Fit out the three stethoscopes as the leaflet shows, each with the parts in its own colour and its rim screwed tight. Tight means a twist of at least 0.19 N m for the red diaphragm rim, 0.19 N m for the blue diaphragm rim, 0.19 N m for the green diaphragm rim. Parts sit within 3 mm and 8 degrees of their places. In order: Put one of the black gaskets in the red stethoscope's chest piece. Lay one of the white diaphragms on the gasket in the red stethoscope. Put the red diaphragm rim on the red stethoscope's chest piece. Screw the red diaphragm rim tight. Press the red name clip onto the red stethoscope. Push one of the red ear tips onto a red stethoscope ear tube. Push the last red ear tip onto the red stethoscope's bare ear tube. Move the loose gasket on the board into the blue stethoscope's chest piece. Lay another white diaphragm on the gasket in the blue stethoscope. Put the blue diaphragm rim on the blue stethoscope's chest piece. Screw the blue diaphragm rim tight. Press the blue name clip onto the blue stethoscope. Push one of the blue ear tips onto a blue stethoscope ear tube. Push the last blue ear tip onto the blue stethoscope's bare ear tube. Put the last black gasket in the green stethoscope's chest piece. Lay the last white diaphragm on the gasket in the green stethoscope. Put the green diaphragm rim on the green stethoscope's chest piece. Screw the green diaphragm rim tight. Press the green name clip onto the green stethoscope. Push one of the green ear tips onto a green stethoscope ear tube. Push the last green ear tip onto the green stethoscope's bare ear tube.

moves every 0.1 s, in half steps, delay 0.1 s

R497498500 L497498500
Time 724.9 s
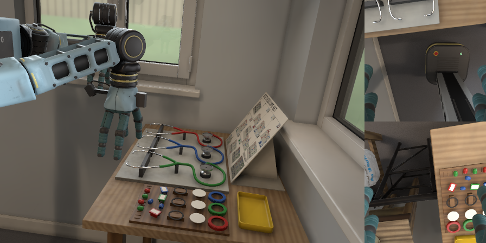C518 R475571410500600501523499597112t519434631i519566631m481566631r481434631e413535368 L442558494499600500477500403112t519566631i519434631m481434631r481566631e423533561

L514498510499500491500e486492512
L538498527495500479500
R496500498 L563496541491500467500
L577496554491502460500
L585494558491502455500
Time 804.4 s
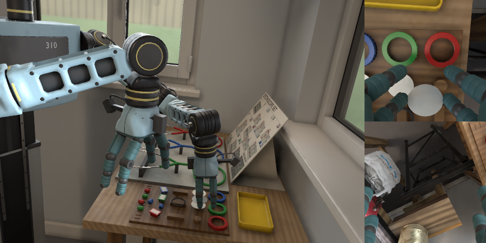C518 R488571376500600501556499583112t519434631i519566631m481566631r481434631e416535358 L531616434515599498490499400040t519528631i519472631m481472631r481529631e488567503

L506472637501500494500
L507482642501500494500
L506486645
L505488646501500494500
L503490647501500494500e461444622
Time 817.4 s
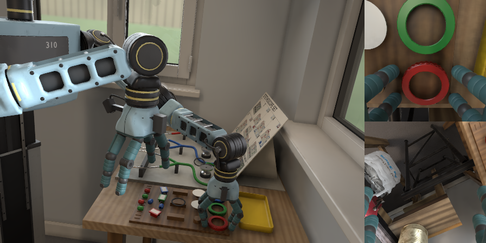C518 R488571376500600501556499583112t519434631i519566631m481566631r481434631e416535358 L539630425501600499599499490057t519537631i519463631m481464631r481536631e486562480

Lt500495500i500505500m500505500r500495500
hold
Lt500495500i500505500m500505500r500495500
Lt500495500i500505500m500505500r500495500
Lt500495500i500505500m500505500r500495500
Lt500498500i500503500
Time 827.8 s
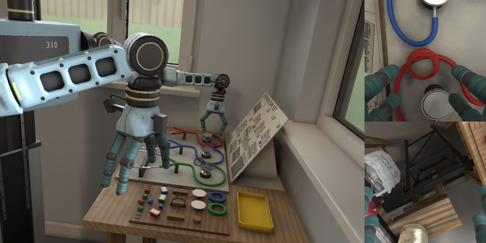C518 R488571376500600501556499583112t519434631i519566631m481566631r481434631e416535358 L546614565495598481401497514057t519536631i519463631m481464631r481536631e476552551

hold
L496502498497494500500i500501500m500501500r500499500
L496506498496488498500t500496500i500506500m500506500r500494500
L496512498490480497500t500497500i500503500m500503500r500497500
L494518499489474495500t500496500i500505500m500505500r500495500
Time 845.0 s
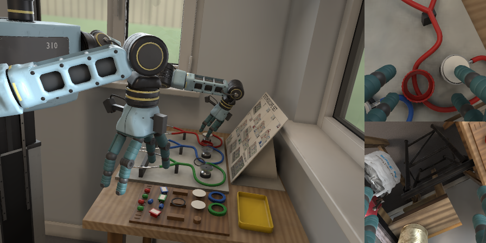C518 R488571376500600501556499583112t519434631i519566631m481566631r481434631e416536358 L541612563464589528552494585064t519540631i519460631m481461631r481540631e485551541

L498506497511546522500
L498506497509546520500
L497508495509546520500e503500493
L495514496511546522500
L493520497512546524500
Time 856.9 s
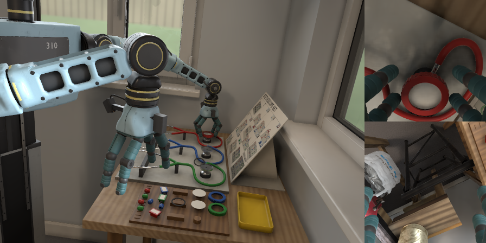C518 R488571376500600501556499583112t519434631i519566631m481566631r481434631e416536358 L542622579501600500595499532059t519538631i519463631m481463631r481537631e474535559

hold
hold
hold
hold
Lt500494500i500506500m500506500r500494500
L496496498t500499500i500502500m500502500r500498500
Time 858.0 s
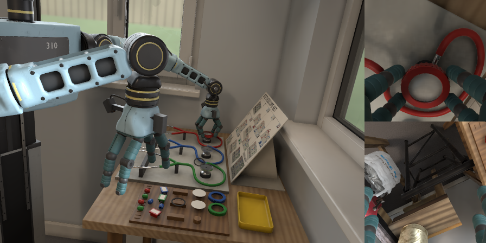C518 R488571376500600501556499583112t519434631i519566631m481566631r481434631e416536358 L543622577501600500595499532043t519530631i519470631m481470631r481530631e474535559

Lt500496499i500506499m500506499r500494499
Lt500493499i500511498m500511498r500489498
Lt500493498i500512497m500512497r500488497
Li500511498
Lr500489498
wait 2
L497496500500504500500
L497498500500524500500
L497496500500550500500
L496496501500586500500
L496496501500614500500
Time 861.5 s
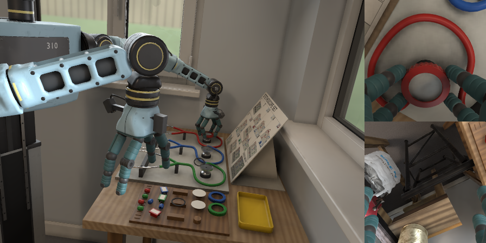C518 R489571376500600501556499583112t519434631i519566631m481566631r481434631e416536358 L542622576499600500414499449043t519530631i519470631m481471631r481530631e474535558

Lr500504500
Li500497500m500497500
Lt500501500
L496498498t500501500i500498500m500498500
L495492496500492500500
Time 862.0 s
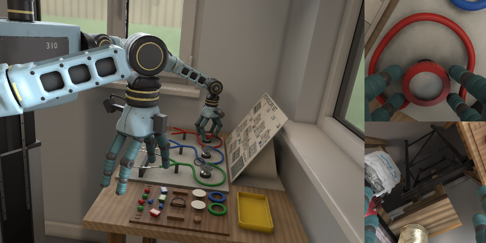C518 R488571376500600501556499583112t519434631i519566631m481566631r481434631e416536358 L542622577499600500414499449051t519533631i519467631m481467631r481534631e474536558

L495486496500480500500
L494484499500444500500
L494488499500406500500
L494492499499378498500
L496496498500364497500
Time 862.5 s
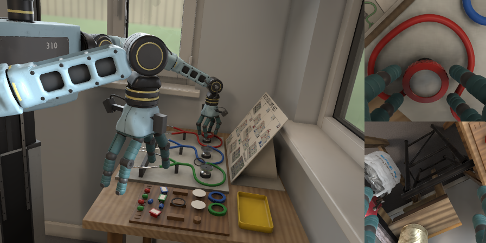C518 R488571376500600501556499583112t519434631i519566631m481566631r481434631e416536358 L542620576499600500434499425052t519534631i519466631m481466631r481534631e474534559

L496498498502360499500
L497498500500356500500
L496498501500356500500
L496498501500356500500
L494498499500356500500
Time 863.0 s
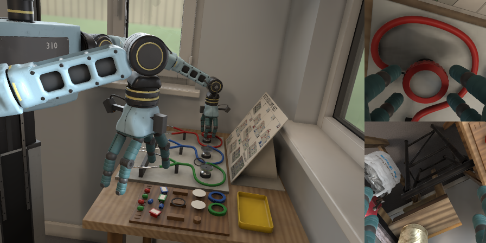C518 R488571376500600501556499583112t519434631i519566631m481566631r481434631e416536358 L543620576500600499524499403052t519534631i519466631m481466631r481534631e474534559

L496498498500356500500
L496496498500356500500
L496496498500356500500
L494498499502356499500
L494498499502358499500
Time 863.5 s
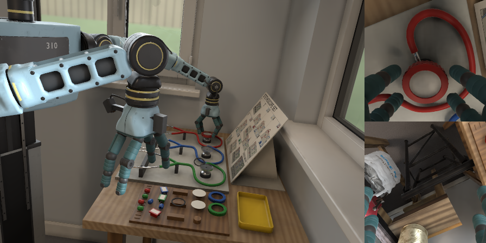C518 R488571376500600501556499583112t519434631i519566631m481566631r481434631e416536358 L543620577500600499594499465052t519534631i519466631m481466631r481534631e474534559

L494498499500358500500
L496496501500356500500
L496498498500356500500
L496498498500356500500
L496496498500356500500
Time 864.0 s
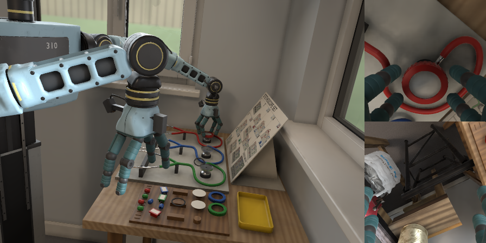C518 R488571376500600501556499583112t519434631i519566631m481566631r481434631e416536358 L543620577501600500582499557052t519534631i519466631m481466631r481534631e474533559

L494496499500356500500
L496496501500356500500
L496496501500356500500
L496498501500356500500
L496498498500356500500
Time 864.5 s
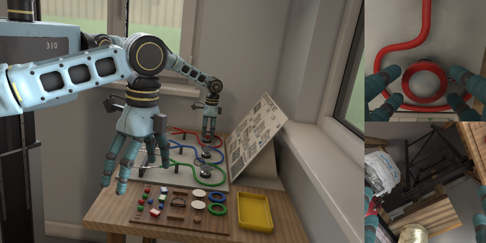C518 R488571376500600501556499583112t519434631i519566631m481566631r481434631e416536358 L542620577500600501499499600052t519534631i519466631m481466631r481534631e474534559

L496500498500358500500
L496498498500358500500
L496498498499356498500
L496498501499362498500
L496504501500392500500
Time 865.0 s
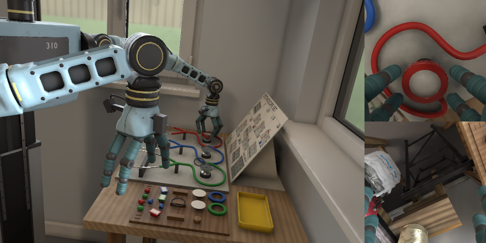C518 R488571376500600501556499583112t519434631i519566631m481566631r481434631e416536358 L542620577499600501417499555052t519534631i519466631m481466631r481534631e474534559

L496510501500428500500
L496510498500462500500
hold
hold
L494498499
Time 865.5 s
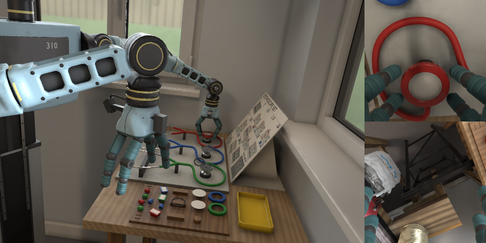C518 R489571376500600501556499583112t519434631i519566631m481566631r481434631e416536358 L542622577499600500402499517052t519534631i519466631m481466631r481534631e474536558

hold
hold
hold
Lt499495501i500505500m500505501r500495500
hold
L496496498i500505500m500505500r500495500
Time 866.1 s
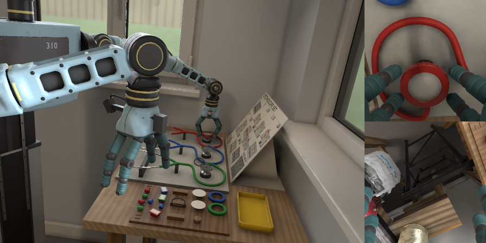C518 R488571376500600501556499583112t519434631i519566631m481566631r481434631e416536358 L542622577499600500401499517048t519532631i519467631m481468631r481533631e474536558

Lt500495500i500505500m500505500r500495500
Lt500499500i500500499m500501500r500495500
Lt500495499i500506499m500507499r500494499
Lt500491498i500514497m500514497r500487497
Lt500487496i500520495m500521494r500482495
hold
Lm500519495
Lm500518495
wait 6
L496494498500544500500
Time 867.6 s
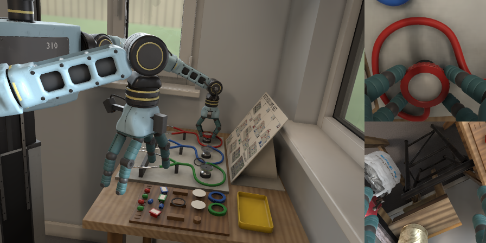C518 R488571376500600501556499583112t519434631i519566631m481566631r481434631e416536358 L542622577499600500401499517040t519528631i519472631m481472631r481527631e474535558

L496494498500590500500
L496494498500626500500
L496496498500642500500
L496494498500648500500
L496494498500650500500
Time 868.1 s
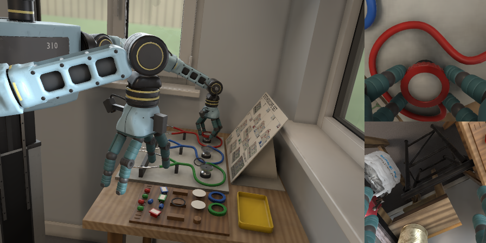C518 R489571377500600501556499583112t519434631i519566631m481566631r481434631e416536358 L542622577499600501425499566040t519528631i519472631m481472631r481527631e474536558

L496494498500650500500
L496494498500650500500
L496494498500650500500
L496494498500652500500
L494494499499652498500
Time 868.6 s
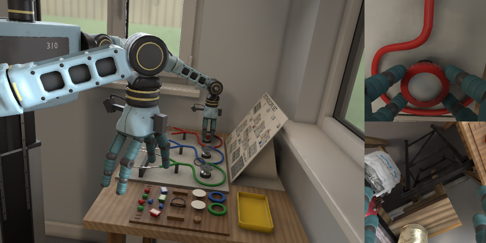C518 R489571377500600501556499583112t519434631i519566631m481566631r481434631e416536358 L542622577500600501516499599040t519528631i519471631m481472631r481527631e474536558

L493494497499644498500
L494494499500606500500
hold
hold
hold
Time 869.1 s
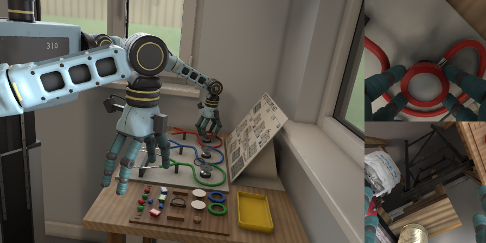C518 R489571377500600501556499583112t519434631i519566631m481566631r481434631e416536358 L543622577500600500584500554040t519528631i519471631m481472631r481527631e474535558

hold
hold
L494494499499546498500
L494494499499592498500
L494494499500628500500
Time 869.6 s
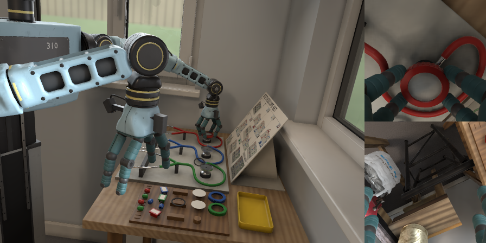C518 R489571376500600501556499583112t519434631i519566631m481566631r481434631e416536358 L543622577500600500588500547040t519528631i519471631m481472631r481527631e474535558

L494494499502644499500
L494494499502650499500t500489498m501518495r501482495
L494494499500652500500
L494494499500652500500
L496494498500644500500
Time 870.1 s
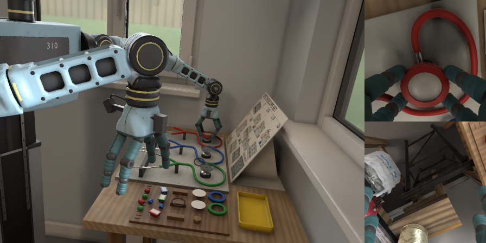C518 R489571376500600501556499583112t519434631i519566631m481566631r481434631e416536358 L543622577500600500591500458040t519528631i519472631m481472631r481527631e474535559

L496494498499606498500
hold
L497494500500526500500
Lt499491498i501515497m501515496r501485496
Lt499492498i501513497m501513496r501487496
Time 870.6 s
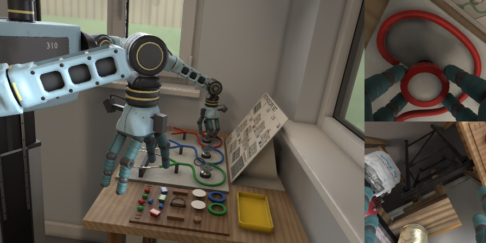C518 R488571377500600501556499583112t519434631i519566631m481566631r481434631e416536358 L543622576500600499546499411040t519528631i519472631m481472631r481527631e474535559

Lt499491498i501515497m501515496r501485496
Lt499490498i501517496m501518495r501483495
L494494499499508498500t500489497i501518495m501519494r501482494
L494494499499544498500i501518495m501519494r501483494
L497494500500588500500i501518495m501519495r501483495
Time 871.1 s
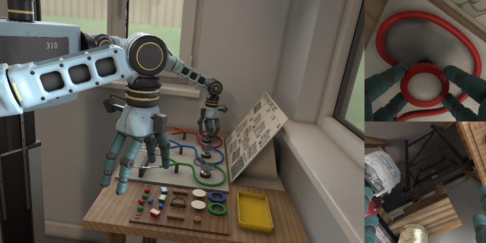C518 R488571377500600501556499583112t519434631i519566631m481566631r481434631e416536358 L543622576500600499544500410040t518528631i519471631m481472631r481527631e474535558

L497494500500622500500i501518495m501518495r501483495
L496494498500638500500i501518495m501518495r501483495
L496494498499646498500i501518495m501518495r501483495
L496494498499648498500i501518495m501518495r501483495
L496494498499648498500i501518495m501518495r501483495
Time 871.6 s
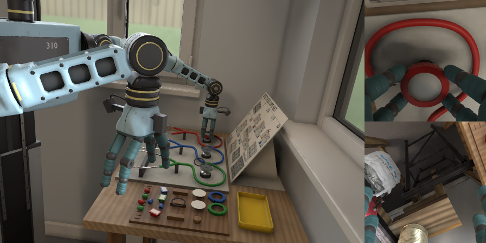C518 R488571377500600501556499583112t519434631i519566631m481566631r481434631e416536358 L542622576499600499472499404040t519527631i519472631m481472631r481527631e474535558

L496494498500642500500i501518495m501518495r501482495
L496494498500604500500t499489498i501518495m501518495r501482495
Li502518495m502518495r502483495
L496494498500526500500i502518495m502518495r502482495
Li502518495m502518495r502482495
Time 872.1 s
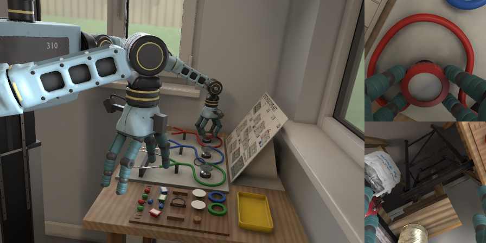C518 R489571377500600501556499583112t519434631i519566631m481566631r481434631e416536358 L542622576499600500411499455040t519528631i519472631m481472631r481527631e474535558

Li502518495m502518495r502482495
Li502517495m502518495r502482495
Lt500492498i501513497m501514497r501487497
Lt500497499i500504499m500505499r500495499
Lt500501500i500499500m500499500r500501500
Lt500503500i500497500m500497500r500503500
Lt500505500i500495500m500495500r500505500
Lt500506500i500494500m500494500r500506500
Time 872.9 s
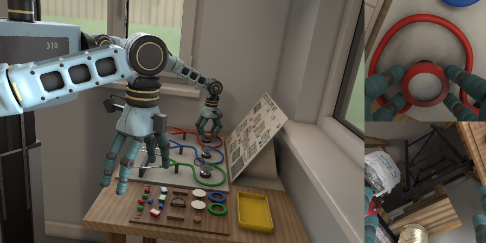C518 R488571377500600501556499583112t519434631i519566631m481566631r481434631e416536358 L542622576499600500409499459044t519530631i519470631m481470631r481530631e474536558

Lt500504500i500496500m500495500r500505500
Lm500497500r500503500
L494496499500498500500m500499500r500501500
L494490499500488500500
L494484499500472500500
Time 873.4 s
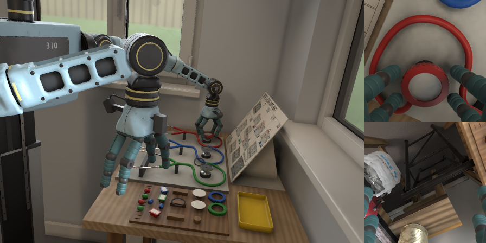C518 R488571376500600501556499583112t519434631i519566631m481566631r481434631e416536358 L542622576499600500409499459054t519535631i519465631m481465631r481535631e474536558

L496484501500436500500
L494488499500402500500
L494494499500376500500
L494498499502364499500
L497498500502358499500
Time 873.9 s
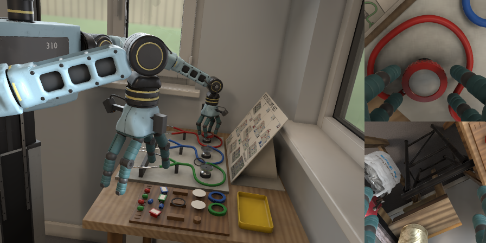C518 R488571376500600501556499583112t519434631i519566631m481566631r481434631e416536358 L542620576499600499436499423054t519535631i519465631m481465631r481535631e474534559

L497498500502356499500
L497496500500356500500
L497498500500356500500
L497498500500356500500
L494498499502354499500
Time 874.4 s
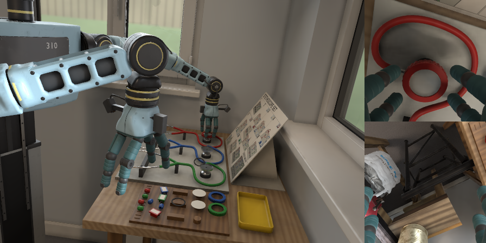C518 R488571376500600501556499583112t519434631i519566631m481566631r481434631e416536358 L543620576499600499527499404054t519535631i519465631m481465631r481535631e474534559

L494498499502354499500
L494496499502354499500
L494496499500356500500
L496496498500356500500
L496498498500356500500
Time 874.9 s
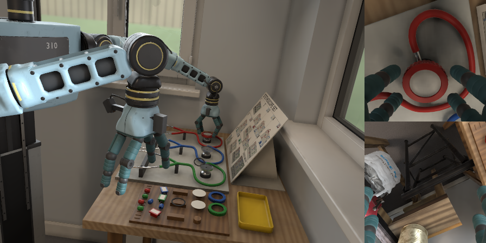C518 R488571376500600501556499583112t519434631i519566631m481566631r481434631e416536358 L543620577500600500595500469054t519535631i519465631m481465631r481535631e474533559

L496498498500356500500
L494498499500356500500
L494498499500356500500
L494496499500356500500
L496496498500354500500
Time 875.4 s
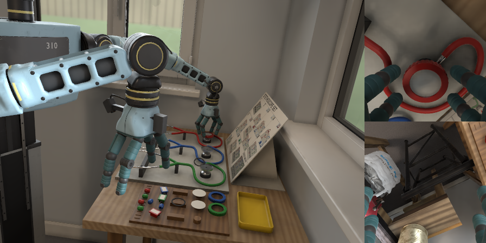C518 R488571376500600501556499583112t519434631i519566631m481566631r481434631e416536358 L543620577500600500579500561054t519535631i519465631m481465631r481535631e474533559

L496496498500354500500
L496496498500356500500
L496498501500356500500
L496498501500356500500
L496498501500356500500
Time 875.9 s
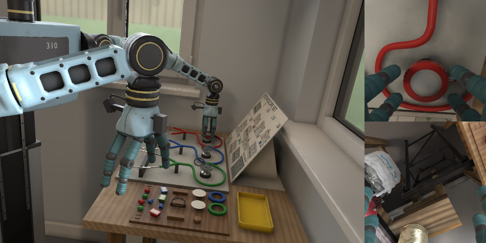C518 R488571376500600501556499583112t519434631i519566631m481566631r481434631e416536358 L542620577500600500493500600054t519535631i519465631m481465631r481535631e474533559

L494498499500356500500
L494498499500356500500
L496500498500360500500
L496506498500386500500
L496512498500420500500
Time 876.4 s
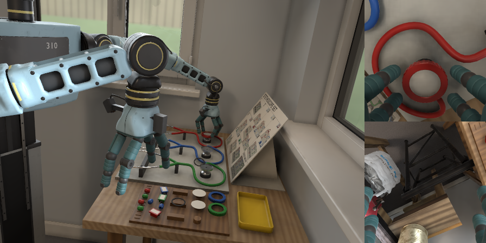C518 R488571376500600501556499583112t519434631i519566631m481566631r481434631e416536358 L542620577499600500414499551054t519535631i519465631m481465631r481535631e474534559

L496510498500454500500
hold
hold
hold
hold
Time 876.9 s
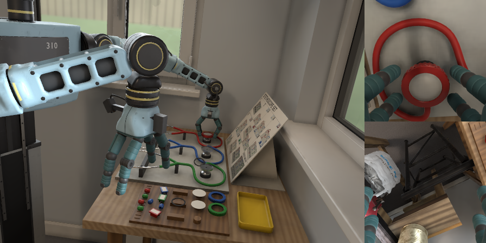C518 R488571376500600501556499583112t519434631i519566631m481566631r481434631e416536358 L542622576499600500401499517053t519535631i519465631m481465631r481535631e474536558

hold
hold
hold
L496500501
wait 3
Lt500495500i500505500m500506500r500494500
Lm500510500r500490500
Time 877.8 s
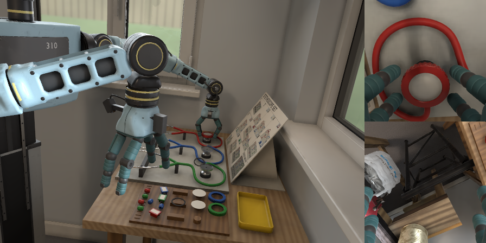C518 R488571376500600501556499583112t519434631i519566631m481566631r481434631e416536358 L542622576499600500401499517053t519534631i519465631m481465631r481535631e474536558

Lt500495500m500505500r500495500
Lt500495500i500505500m500505500r500495500
Lt499500500i500505500m500499500r500501500
Li500501500m500501500r500499500
Lt500495499i500507499m500509498r500492498
Lt500490498i500513497m500516496r500484496
Lt500486497i500518496m500520495r500480495
Lt500488497i500517495r500481495
Li500517495
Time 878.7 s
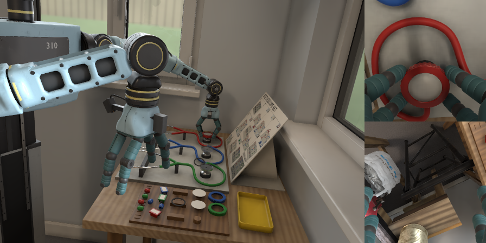C518 R488571376500600501556499583112t519434631i519566631m481566631r481434631e416536358 L542622577499600500401499517040t519528631i519472631m481472631r481528631e474536558

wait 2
L496496498500546500500m500518495
L496496498500590500500
L496496498500626500500
L496496498499642498500
L496496498499648498500
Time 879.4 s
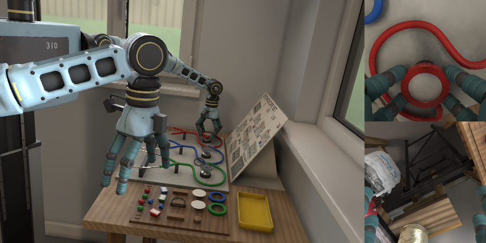C518 R488571377500600501556499583112t519434631i519566631m481566631r481434631e416536358 L542622577499600501419499558040t519528631i519472631m481472631r481528631e474536558

L496496498500650500500
L494496499500650500500
L494496499500650500500
L494496499500652500500
L496496498500652500500
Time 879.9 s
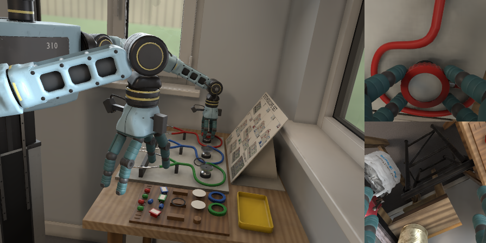C518 R489571376500600501556499583112t519434631i519566631m481566631r481434631e416536358 L542623577500600500506500600040t519528631i519472631m481472631r481528631e474536558

L496496498500652500500
L496496498499642498500
L494496499499606498500
hold
hold
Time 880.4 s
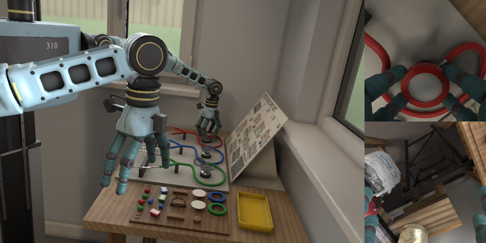C518 R488571377500600501556499583112t519434631i519566631m481566631r481434631e416536358 L543623577500600500583500556040t519528630i519472631m481472631r481528631e474536558

hold
hold
hold
L496496498500546500500
L496496498500592500500
